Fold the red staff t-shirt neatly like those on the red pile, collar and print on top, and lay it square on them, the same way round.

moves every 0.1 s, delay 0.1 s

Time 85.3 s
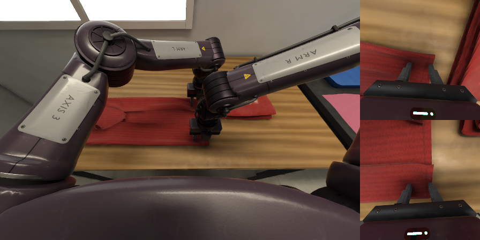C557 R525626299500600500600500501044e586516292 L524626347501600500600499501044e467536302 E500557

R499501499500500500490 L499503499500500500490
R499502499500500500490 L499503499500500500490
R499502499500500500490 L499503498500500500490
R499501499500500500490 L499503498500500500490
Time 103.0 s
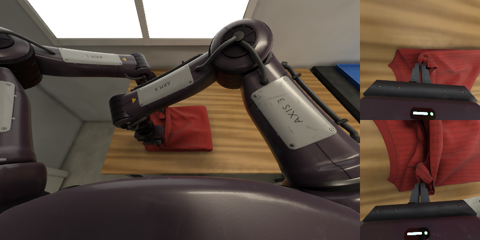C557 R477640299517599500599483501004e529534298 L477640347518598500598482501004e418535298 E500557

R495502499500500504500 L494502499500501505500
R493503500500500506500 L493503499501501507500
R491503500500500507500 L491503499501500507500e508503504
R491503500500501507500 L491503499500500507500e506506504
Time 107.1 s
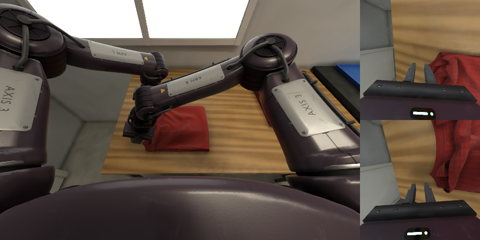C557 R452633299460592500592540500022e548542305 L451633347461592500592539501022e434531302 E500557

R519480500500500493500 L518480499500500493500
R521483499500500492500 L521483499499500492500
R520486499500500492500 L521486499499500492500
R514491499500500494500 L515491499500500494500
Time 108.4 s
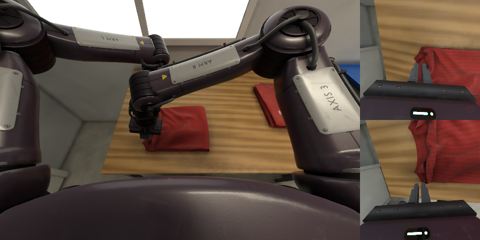C557 R467626300480598500598520500000e551531303 L467625347480598500598520500001e431527301 E500557

R529514500500500491500 L530513499501500491500
R526514499500500492500 L526514498500500492500
R522515499500500493500 L522514499500500494500
R517516500500500495500 L517515499500500495500
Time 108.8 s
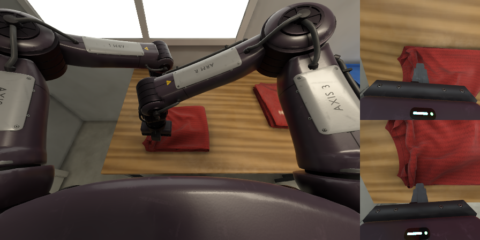C557 R479632300492600500600508500000e551531303 L479632347493600500600507500000e432533302 E500557

R513516500500500497500 L513516499e507509503
R510517499500500498500 L509517499500500498500
R508518498500500498500 L508518499500500498500
R506516499 L506516499501500498500
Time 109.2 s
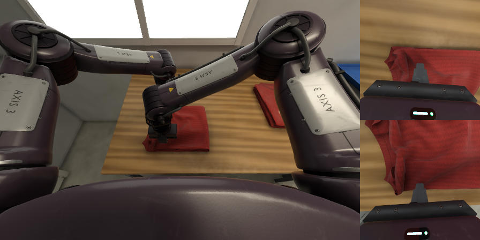C557 R485639300498600500600502500000e551534304 L485639346498600500600502500000e434537304 E500557

R504512499500500499500 L504513499
R501508499 L501508499
R496504499500500501500 L497504498500500501500
R492502499500500502500 L491501499
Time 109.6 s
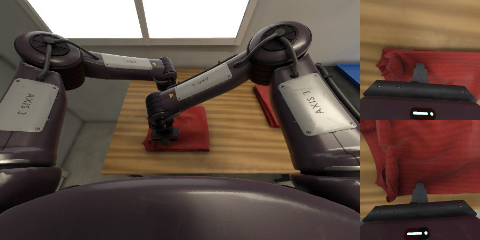C557 R487645300500600500600500500000e550537304 L487645347499600500600500500000e435541305 E500557

R488502499500500503500 L487501499500500503500
R484501499500500504500 L484501499500500504500
R482500499501500504500 L483501499500500504500
R482500499501500504500 L482500499500500504500
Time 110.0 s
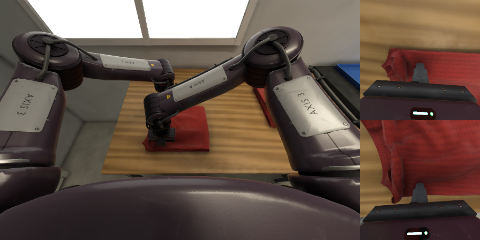C557 R482646300496600499600504500000e548539305 L481646347496600500600504500000e434541304 E500557

R483501499500500505500e493503499 L482500498500500505500
R484501499500500505500 L483500498500500505500
R485500499500500505500 L484500499500500504500
R484500499500500505500 L484500499500500505500
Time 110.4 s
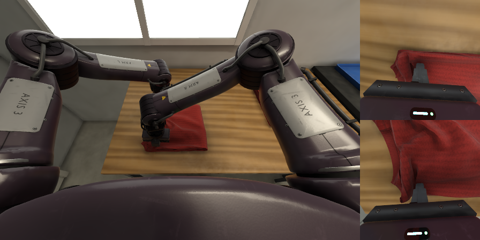C557 R474647300489599500599511500000e545540304 L473647346489599500599511500000e433540304 E500557

R483500499500500505500 L483500499500500505500
R482500499500500505500 L482500499500500505500
R482500499500500505500 L482500499500500506500
R482500499500500506500 L482500499500500506500
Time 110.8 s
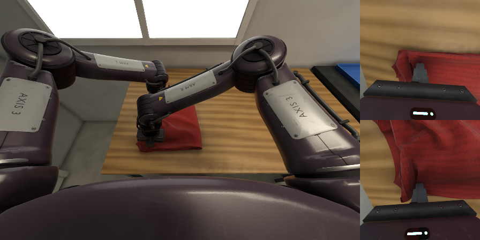C557 R466647300482598499598518500000e543543304 L466647346482598500598518500000e431539304 E500557

R483500499500500506500 L483499499501500506500
R484500499501500506500 L484499499501500506500e505498501
R484499499501500506500 L484500499500500506500
R487500499500500505500 L486500499500500505500
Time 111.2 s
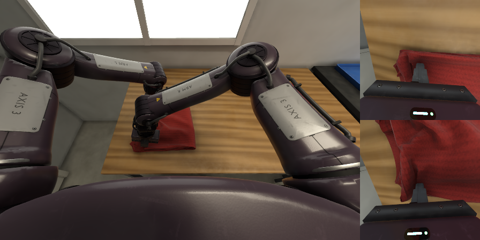C557 R458648300474596500596526500000e542546304 L458647346473596500596527500000e432539304 E500557

R488500499500500505500 L488500498500500505500
R491500500500500505500 L491500499500500504500
R494500500500500504500 L493500499500500504500
R496494499500500503500 L495494499500500504500
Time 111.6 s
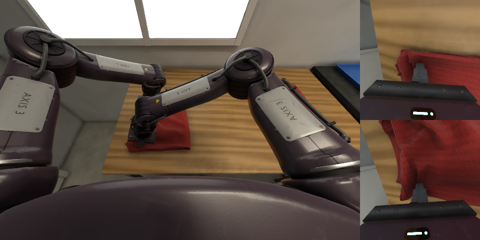C557 R452648300466594499594534500000e542548305 L452648347467594500594533500000e433539304 E500557

R497485499500500503500 L497485499500500503500
R498477499500500503500 L499476498500500503500
R499471498500500503500 L500470498
R504471499500500501500 L504471499
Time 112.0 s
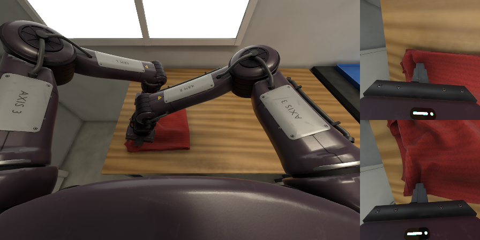C557 R451642300462593499593538500000e545546305 L450642346462592500592538500000e434536303 E500557

R509475499500500498500e505481498 L508476499500500498500
R515479499500500495500e506481498 L515479499500500496500
R522481499500500493500e508483498 L522480499500500494500
R528482499500500492500e509481497 L528482499500499492500
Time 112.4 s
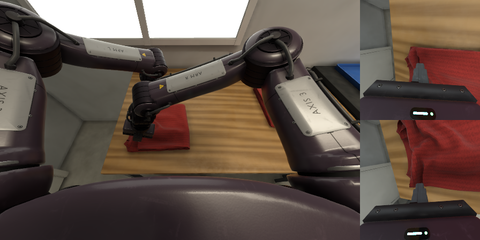C557 R454631300465594500594535500000e548538304 L454631346464593500593536500000e433529301 E500557

R531484499500500491500 L531484499500500491500e505491498
R530487499500500491500 L530486499500500491500e508488497
R528490499500500491500 L528489499500500491500e507492498
R520493499500500493500 L520493499500500494500
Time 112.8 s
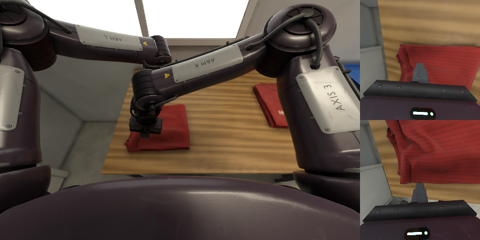C557 R466624300477597500597523500000e552530303 L466624347477597500597523501000e434524300 E500557

R509497500 L508497499
L501500499500500499500
L500500499
R500499498500500500540 L500499499500500500540
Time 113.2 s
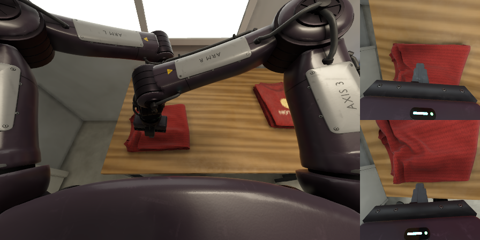C557 R472622301483598500598517500000e553527302 L471622347482598500598518501000e434523299 E500557

R504500498500500500540 L504499499500500500540
R511501499500500499540 L510500499500500499540
R518502500500500498540 L517502500500500498540
R522502500500500497540 L522502502500500497540
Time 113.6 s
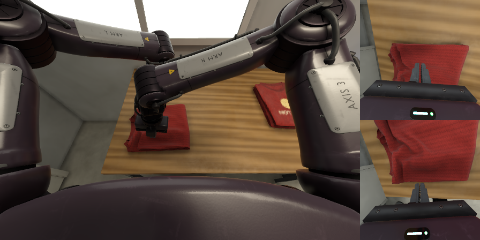C557 R474622300484599500599516500009e555527302 L473622347483599500599517501012e435524300 E500557

R527502500500500497540 L526502502500500497540
R530503500500500497528 L528503502500500497500
R532503500500499496500 L530503502500500496500
R533503500501499495500 L531503502500500496500
